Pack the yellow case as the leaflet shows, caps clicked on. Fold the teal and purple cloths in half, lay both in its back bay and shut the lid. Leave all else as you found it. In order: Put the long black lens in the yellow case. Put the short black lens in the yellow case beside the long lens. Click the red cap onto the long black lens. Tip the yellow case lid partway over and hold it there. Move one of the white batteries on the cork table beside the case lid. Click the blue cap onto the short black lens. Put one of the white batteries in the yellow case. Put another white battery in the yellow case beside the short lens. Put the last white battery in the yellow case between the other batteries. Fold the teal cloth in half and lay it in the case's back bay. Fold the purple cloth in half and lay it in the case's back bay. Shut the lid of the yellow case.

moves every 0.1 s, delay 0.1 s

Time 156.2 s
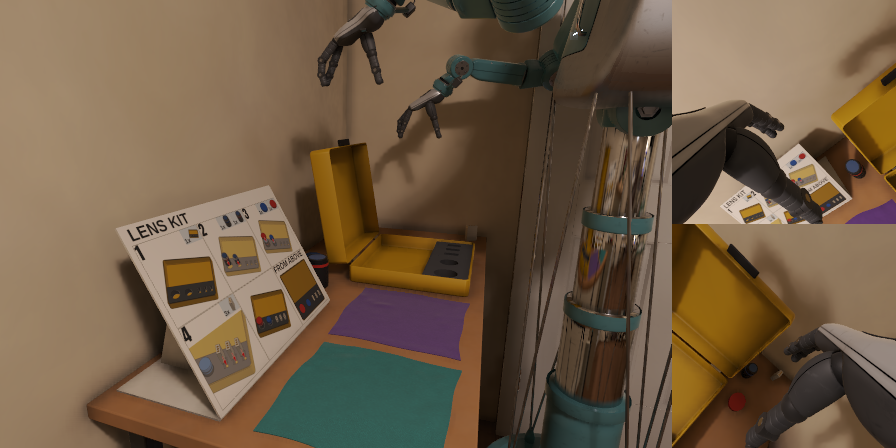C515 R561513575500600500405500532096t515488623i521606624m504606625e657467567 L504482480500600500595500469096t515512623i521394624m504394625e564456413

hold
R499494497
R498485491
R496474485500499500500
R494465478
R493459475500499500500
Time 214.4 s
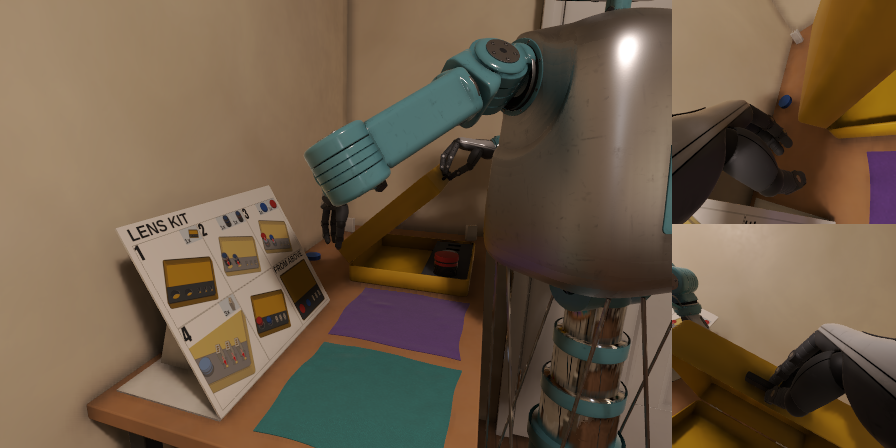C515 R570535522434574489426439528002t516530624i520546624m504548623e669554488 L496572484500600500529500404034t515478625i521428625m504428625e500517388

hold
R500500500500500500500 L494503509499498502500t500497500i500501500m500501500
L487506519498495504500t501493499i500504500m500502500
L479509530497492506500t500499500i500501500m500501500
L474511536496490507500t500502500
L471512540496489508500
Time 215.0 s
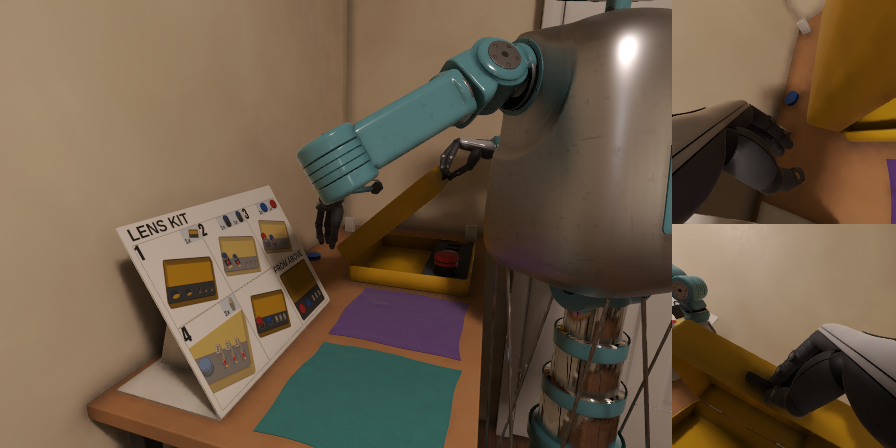C515 R570535522434574489426438528002t516530624i521546624m504548623e669554488 L489575493494600496538499407029t515474624i521431625m504430625e494519403

L471512541497489508500
L472512541497489508500
Rt507532486i499485492m501496499 L472512541496489509500
L477510536496491508500
L484508527498494505500
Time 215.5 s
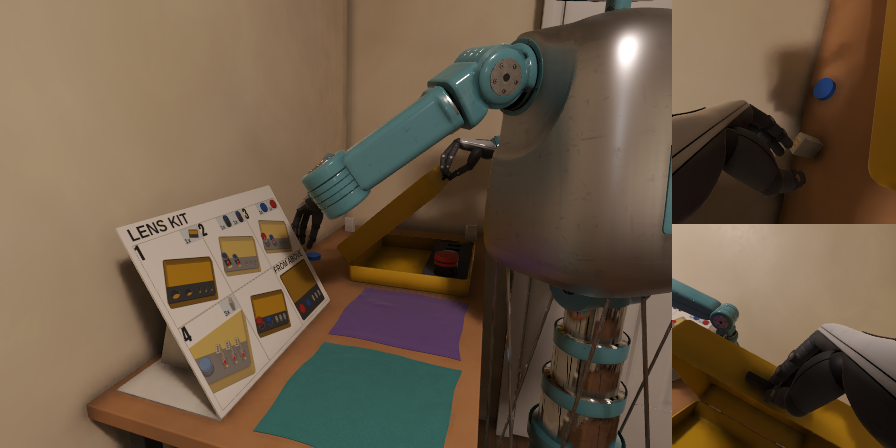C515 R570535522434574489426438528002t516530624i520546624m504548623e669554488 L473582514481597486556499417032t515477624i521430625m504430625e498533430

R500500500 L492505514499497503500
L497502505
hold
hold
Ri500486493m500497500 L501507500
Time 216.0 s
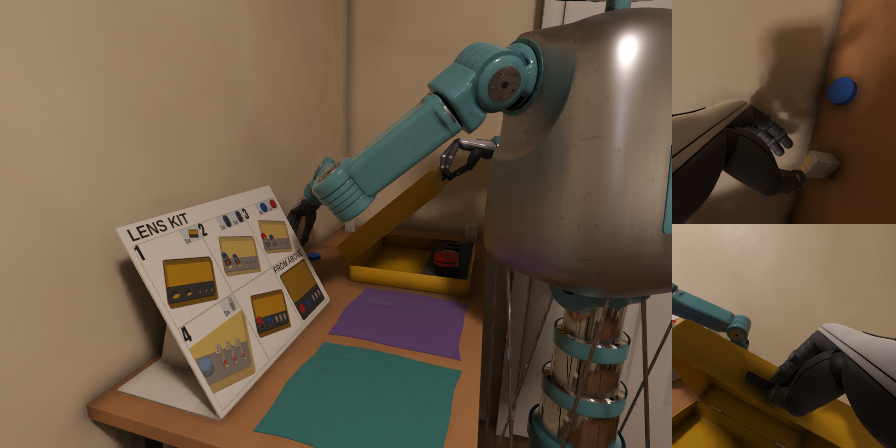C515 R570535522434574489426438528002t516530624i520546624m505548623e669554488 L470583520478596483560500420032t515477624i521430625m504430625e500534435

L501514499
L501517499
L501516500501499500500
L501514500
L500513500500500500500
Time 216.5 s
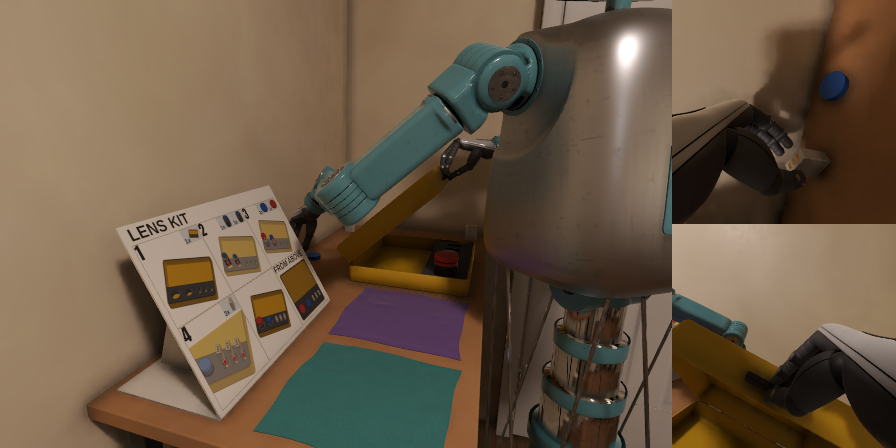C515 R570535522434574489426438528002t516530624i519547624m505548624e669554488 L470590520478596484560500420032t515477624i521430625m504430625e502537435

L500508500
hold
hold
Lt500497500i500502500m500503500
Lt500492500i500508500m500508500
Lt500488500i500512500m500512500
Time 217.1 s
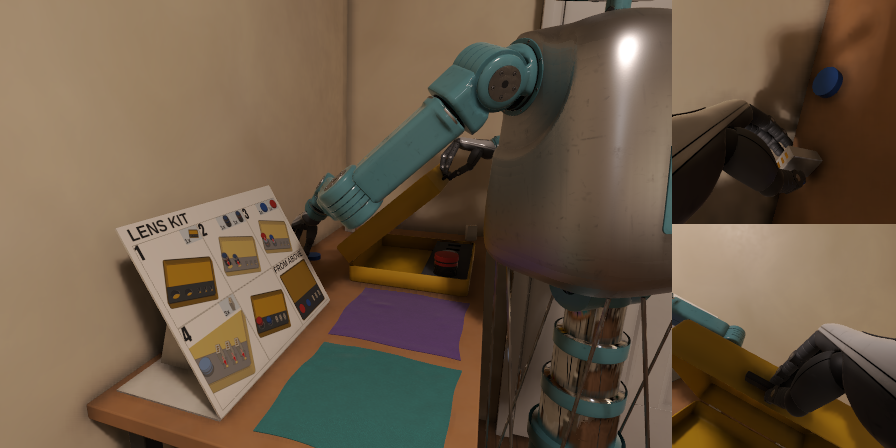C515 R570535522434574489426438528002t516530624i519547624m505548624e670554488 L470593519478596484560500420029t515475624i521431625m504431625e503537435

Lt500494500i500507500m500505500
Lt500495499i500503499m500502499
Lt501490497i500504498m500502499
Lt501486495i499508497m500504498
hold
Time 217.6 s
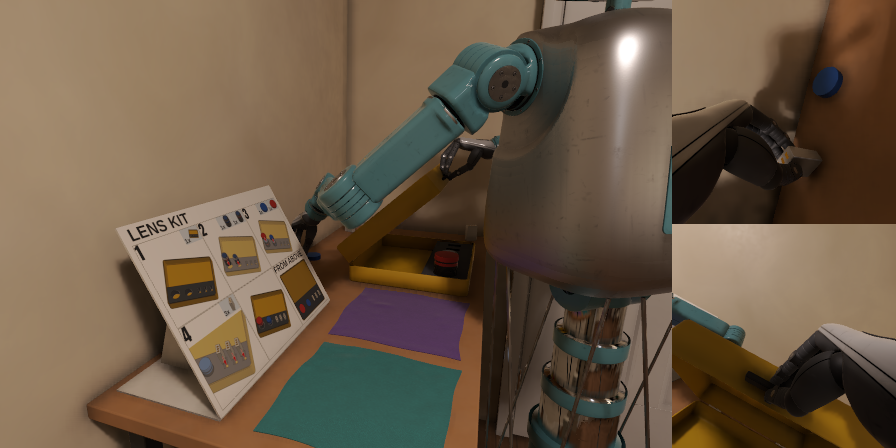C515 R570535522434574489426438528002t516530624i519547624m505548624e670554488 L470593519478596484560500420014t515467624i521438625m504438625e503537435

Lt501487496i499509497m500506498
hold
hold
L500490500i500509497
L501480498500501500500
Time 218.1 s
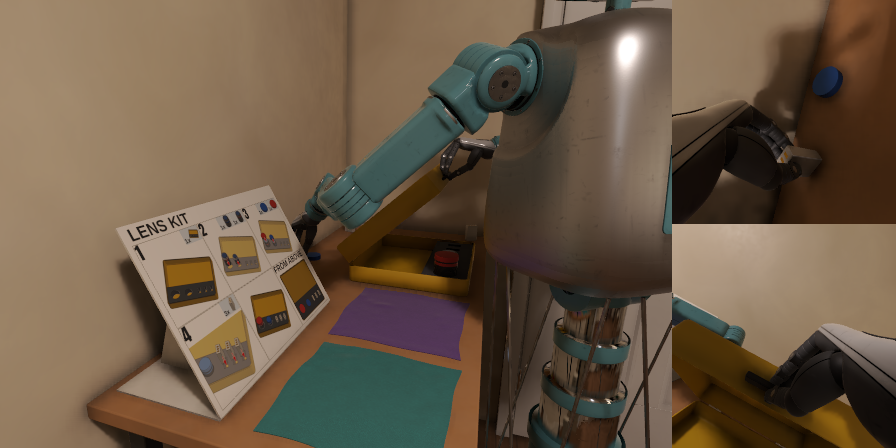C515 R570535522434574489426438528002t516530624i519546624m505548624e670554488 L470593519478596484560500420013t515467624i520438625m504439625e503537435

L507473490500502500500
L514472482500504500500
L520471474500506500500
Rt506533486m500498500 L524472468500508500500
L527474464500508499500
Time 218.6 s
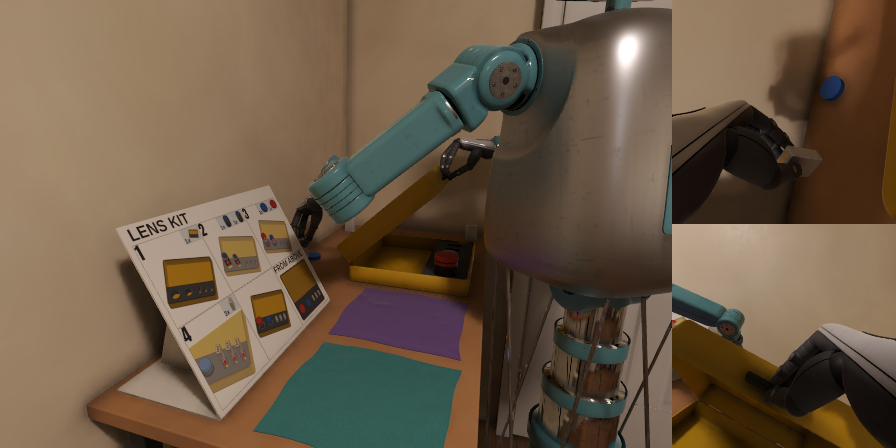C515 R570535522434574489426438528002t516530624i519547624m505548624e670554488 L477578511476596486554501416013t515467624i521439625m504439625e496530421

L528479463499508499500
L527497465499508500500
L525517468499508500500
L520533474499507499500
L514540481500505499500
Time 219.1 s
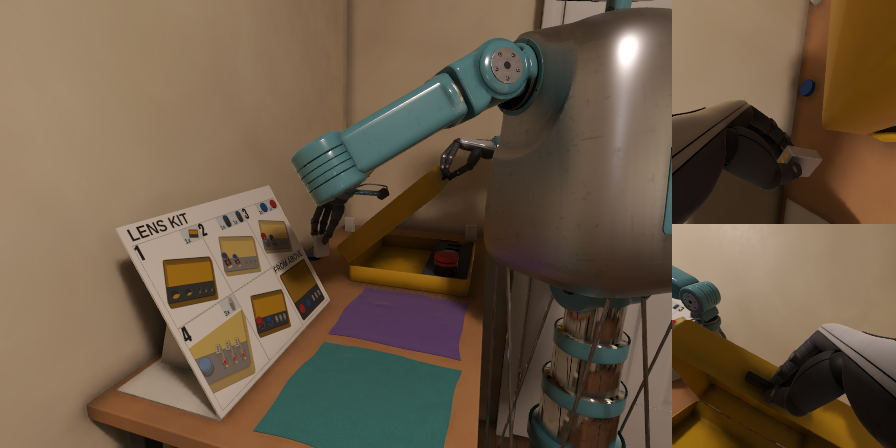C515 R570535522434574489426438528002t516530624i519547624m505548624e670554488 L490577492474596489540500408013t515467624i521439625m504439625e494521404

L508536489
L504525495e508510497
L502513498
Lt500487496
L500501500
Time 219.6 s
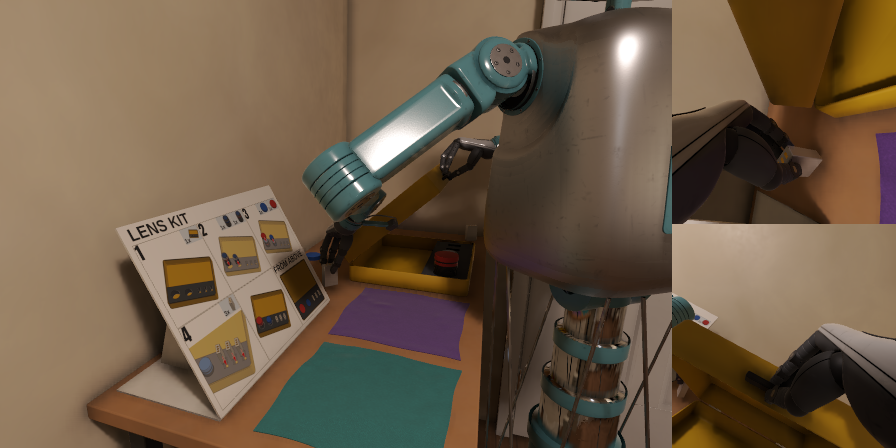C515 R570535522434574489426438528002t516530624i519547624m505548624e670554488 L494590488475596490537500407013t515467624i521439625m504439625e498526401

hold
hold
L500502500
L500505500
L500506500
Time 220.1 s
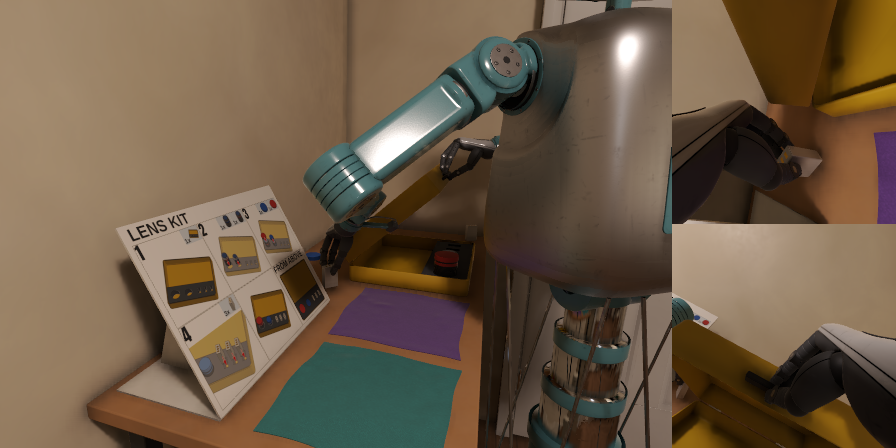C515 R570535522434574489426438528002t516530624i519547624m505548624e670554488 L494591488475596490537500407013t515467624i521439625m504439625e498526401

L500505500
L500503500
hold
hold
Lt500491497i500506498m501504498
Lt500497499i500502499m500501499
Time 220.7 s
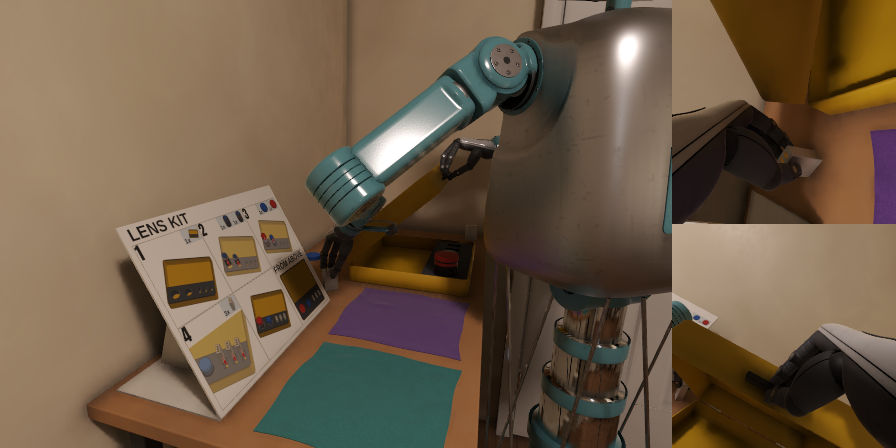C515 R570535522434574489426438528002t516530624i519547624m505548624e670554488 L494593488475596490537500407013t515467624i521439625m504439625e499527401

Lt500501500i500499500m500499500
Lt500501500i500498500
Lt500501500i500498500m500498500
Lt500502500i500498500m500497500
Lt500504500i500496500m500496500
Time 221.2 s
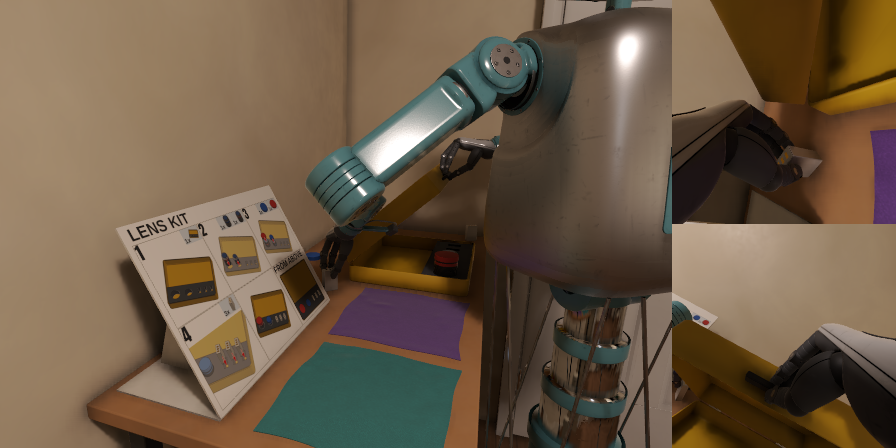C515 R570535522434574489426438528002t516530624i519547624m505548624e670554488 L494593488475596490537500407018t515469624i521436625m504436625e499527401

Lt500504500i500497500m500496500
Lt500503500
Lt500502500
L500499501
L500489501
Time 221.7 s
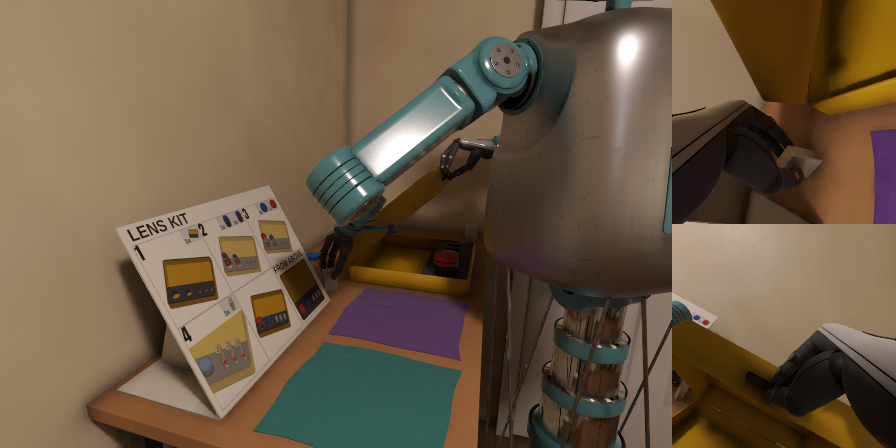C515 R570535522434574489426438528002t516530624i519547624m505548624e670554488 L494593488475596490537500407026t515473624i521433625m504432625e499527401

L498478501500501500500t500504500i500496500m500497500
Rt505533485i500486493 L487474504500503498500t500509500i500491500m500492500
L475476510501505496500t500514500i500486500m500487500
L466485521502508494500t500514500i500486500m500486500
L463494530502509493500
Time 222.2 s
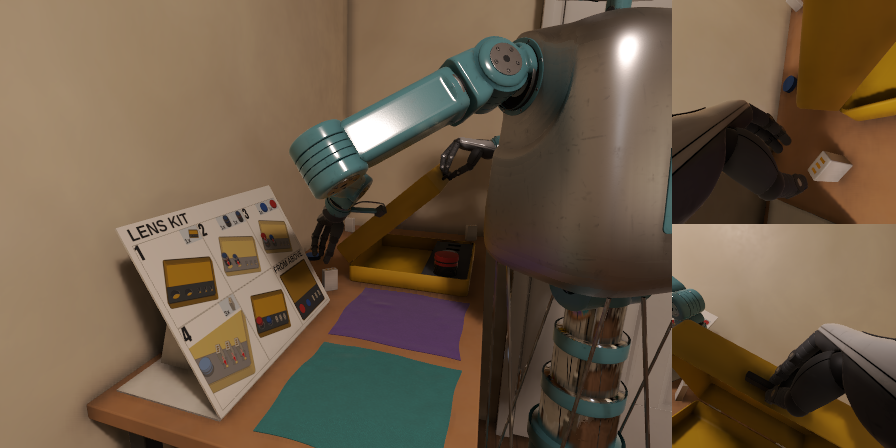C515 R570535522434574489426438528002t515530624i520547624m505548624e670554488 L485582493479598493530500405053t515487624i521419625m504419625e491514404

Ri499485492m500498500 L473502540502506495500e496511529
L488508547502504496500e507533536
L499512551501504497500
L501513553501504498500
L502513553501504498500
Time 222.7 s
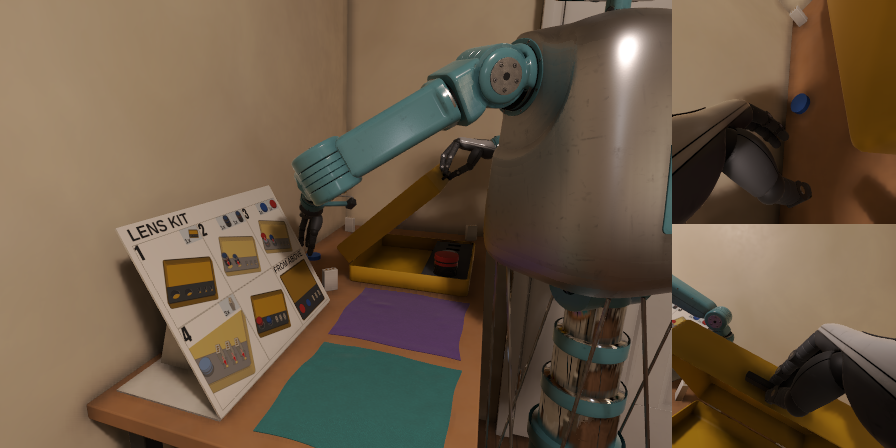C515 R570535522434574489426438528002t515530624i520547624m504548624e669554488 L478586518486599496521499402061t515491624i521415625m504415625e494527424

L502513553501504498500
L502513553501503498500
L502512551501503498500
L502510542501503498500
L502508530
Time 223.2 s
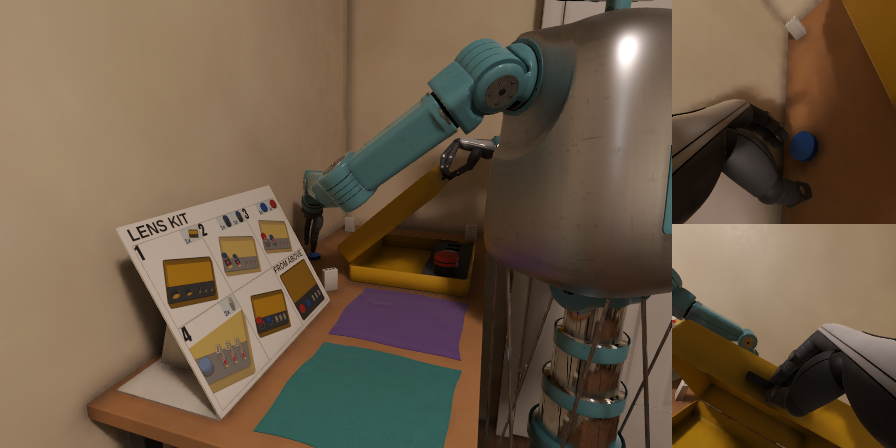C515 R570535522434574489426438528002t515530624i520547624m504548624e669554488 L479592542491600498515500401061t515491624i521415625m504415625e502532448

L501505516
hold
L500500500500500500500
hold
L500502500
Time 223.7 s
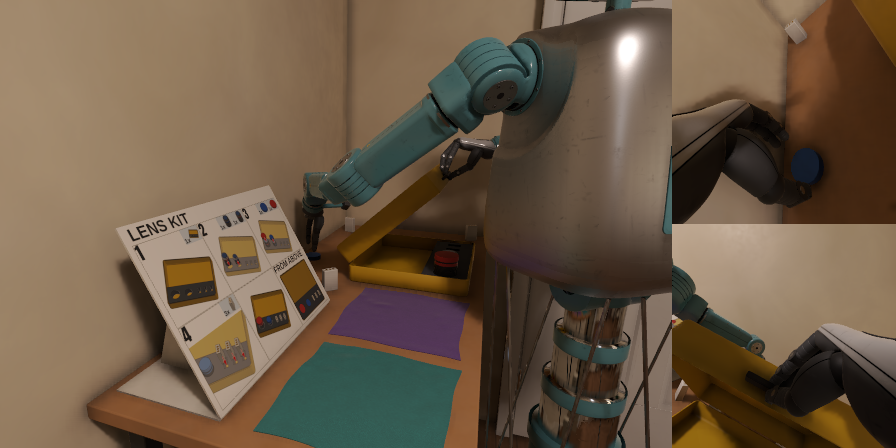C515 R570535522434574489426438528002t515530624i520547624m504548624e669554488 L479593548491600498514500401061t515491624i521415625m504415625e506531458

L500509500
L500516500
L500519500
L500518500
L500512500
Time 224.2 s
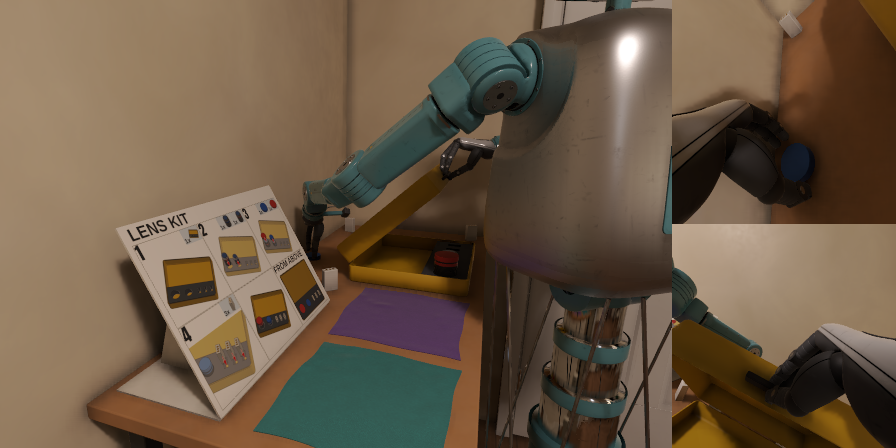C515 R570535522434574489426438528002t515530624i520547624m504548624e669554488 L479600548491600498514500401061t515491624i521415625m504415625e509532460

hold
hold
L500501500500500500500t500496500i500503500m500502500
Lt500490500i500509500m500508500
Lt500488500i500513500m500512500
Lt501496500i500503500m500501500
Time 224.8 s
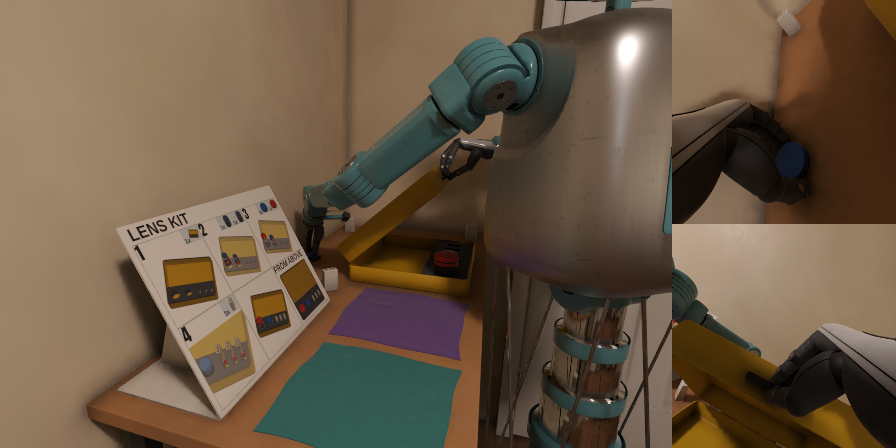C515 R570535522434574489426438528002t515530624i520547624m504548624e669554488 L479601549491600499514501401047t515484624i521422625m504422625e510533461

Lt501485498i500509499m501503499
Lt502475494i499515497m501507498
Lt503472492i499519496m500510497
Lt503473492i499522495m500511497
hold
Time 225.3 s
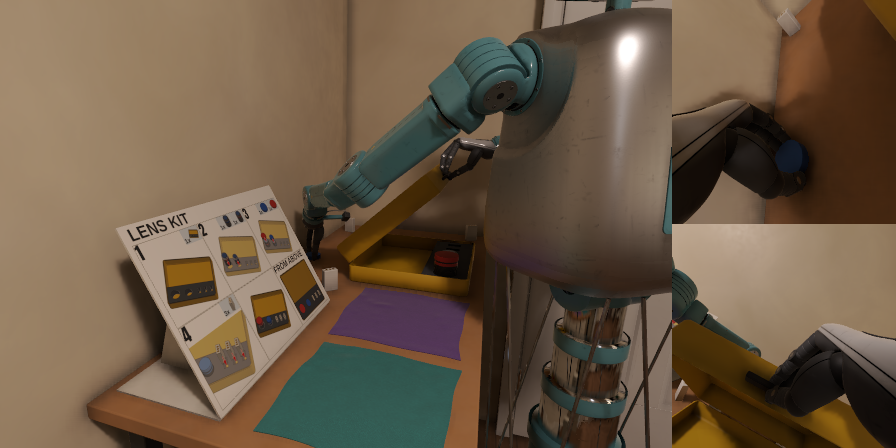C515 R570535522434574489426438528002t515530624i520547624m504548624e669554488 L479601549491600499514501401040t515478624i521423625m504423625e510533461

Lm501511498
Lt502474493
L500500499
L500492499
L500482497499501500500t502472492
L504479484498504499500
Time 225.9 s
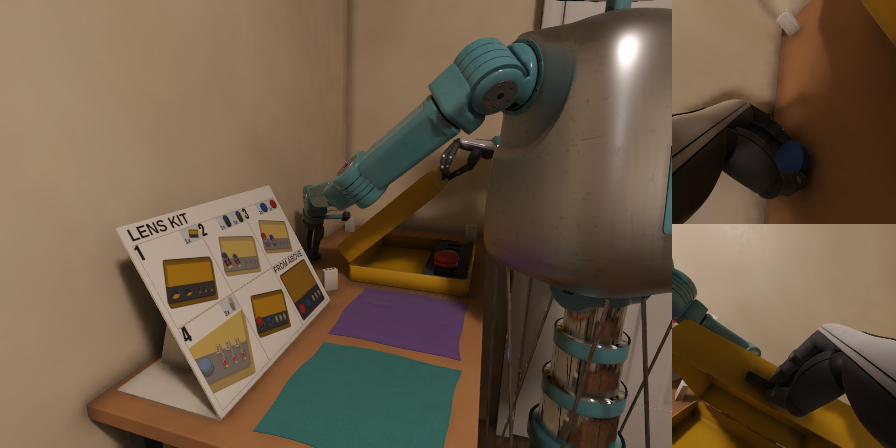C515 R570535522434574489426438528002t515530624i520547624m504548624e669554488 L480600548491600499514500401040t515480624i521425625m504424625e509533460

L508481469497506497500t501478494i499516497m500507498
L507477460499506496500t501477494
L504470458502505496500t502474493i499518496m501508498
L503466457503505496500t503471492i499520496m501510498
Rt506533485m500499501 L502464457504504496500
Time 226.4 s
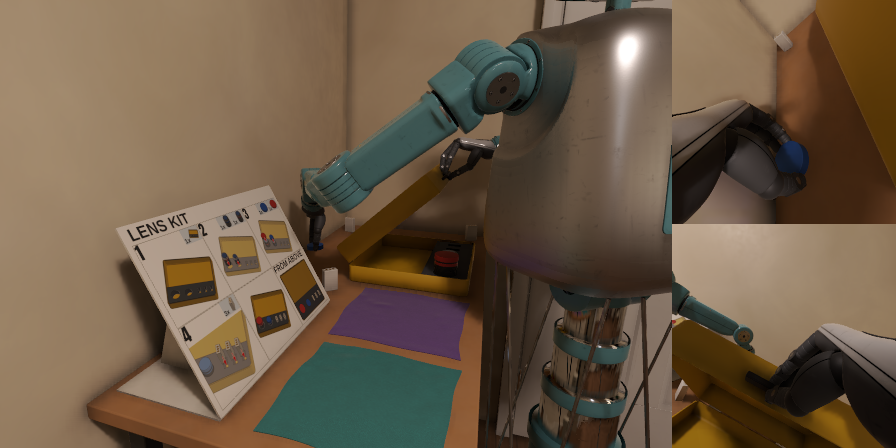C515 R570535522434574489426438528002t515530624i520547624m504548624e669554488 L482586530495600499505499400040t514480624i521425625m504424625e495528433

L502464458504504496500i499520495
L502465459504504496500e479452453
L504472466503504496500e481444464
L505480474502503497500e484438479
L505484479502502498500e485423496
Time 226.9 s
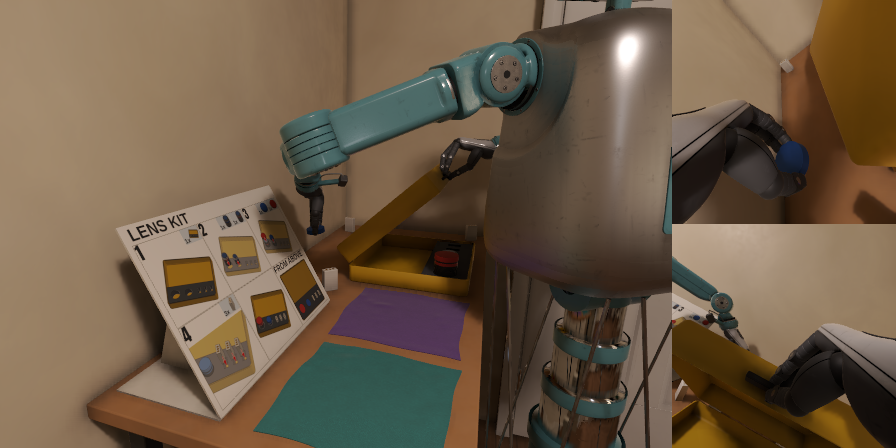C515 R570535522434574489426438528002t515530624i520547624m504548624e670554488 L484570511501600505498505400040t514480624i521425625m504424625e487509414

L508486480502503499500t503474493i499518496m501508498e491409513
L511487477t502479495i499514497m501506498e501415519
L515488472500502500500e507442505
L518488468500502500500t502475494i499517497m500508498e508473482
L521495472500502501500t503472492i499519495m500509497e506496471
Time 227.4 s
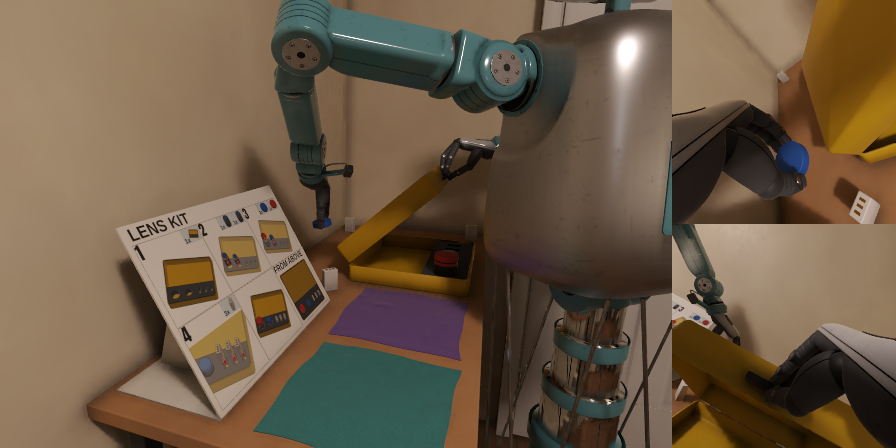C515 R570535522434574489426438528002t515530624i520547624m504548624e669554488 L489563498502600508494508400041t514480624i521425625m504424625e484470417

L521502479499501502500t503471491i499520495
L521505483498501502500
L522505483498501502500t503474493i499518496m501508498
L530511480497501503500t502480495i500514497m501506499
L537517479495501505500t502479495
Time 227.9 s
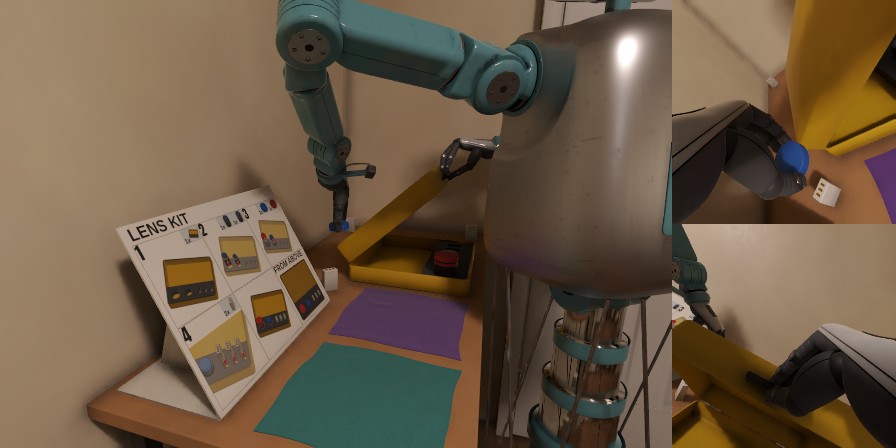C515 R570535522434574489426438528002t515530624i520547624m504548624e669554488 L501563485498600506491506401040t514480624i521425625m504424625e487473402

L534517483496501505500t502478495i499515497
L526514489497500504500t502475493i499517496m500508498
L514508494t503472493i499519496m500509498
L505503498499500501500t503473493i499518496
Lt503476494i498516496m501507498
